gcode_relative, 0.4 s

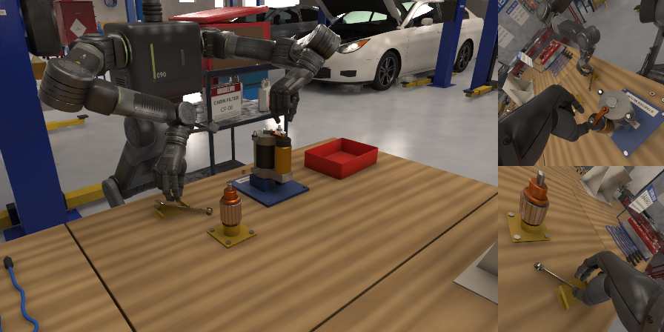R 378 -228 852, 0 0 -100, 51 -86 0, 16, tips 15 31 125, 24 62 125, 6 63 125, -10 40 66, -22 39 60. L 531 39 1039, 0 0 -100, 38 93 0, 10, tips 15 -29 124, 15 -65 125, 7 -43 74, -10 -40 66, -22 -39 60. Base. Camera 1147 -740 1312, -64 66 -39, 72 69 -2

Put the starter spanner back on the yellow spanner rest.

T1 G91 G1 X0.9 Y-0.4 Z-7.2 A0.0 B0.0 C0.0 S16.1
T2 G91 G1 X-0.4 Y0.0 Z0.2 A0.0 B0.0 C0.0 S10.0
